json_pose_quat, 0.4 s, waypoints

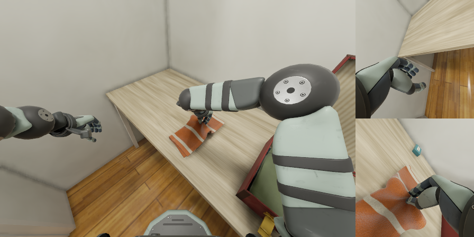R 546 -121 84, 0 1 -100, 72 -70 -1, 3, tips 11 27 105, 18 41 105, 4 43 106, -11 39 103. L 399 308 164, 0 0 -100, -100 -9 0, 30, tips 13 -18 104, 18 -61 105, 3 -61 105, -11 -61 103. Base. Head 0 46. Camera 134 2 526, 70 0 -72, 0 -100 0
{"right": {"position": [0.546, -0.121, 0.084], "rotation": [0.004, -0.921, -0.389, -0.002], "gripper": 0.003, "thumb": [0.011, 0.027, 0.105], "index": [0.018, 0.041, 0.105], "middle": [0.004, 0.043, 0.106], "ring": [-0.011, 0.039, 0.103]}, "left": {"position": [0.399, 0.308, 0.164], "rotation": [0.001, -0.738, 0.675, 0.001], "gripper": 0.030, "thumb": [0.013, -0.018, 0.104], "index": [0.018, -0.061, 0.105], "middle": [0.003, -0.061, 0.105], "ring": [-0.011, -0.061, 0.103]}, "base": [0.000, 0.000, 0.000], "head": [0.001, 0.799]}

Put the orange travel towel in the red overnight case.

{"right": {"position": [0.542, -0.128, 0.143], "rotation": [-0.003, -0.910, -0.414, -0.008], "gripper": 0.000, "thumb": [0.018, 0.068, 0.082], "index": [0.014, 0.016, 0.090], "middle": [0.004, 0.028, 0.098], "ring": [-0.011, 0.038, 0.102]}, "left": {"position": [0.399, 0.309, 0.164], "rotation": [0.002, -0.738, 0.675, 0.002], "index": [0.017, -0.062, 0.105]}}
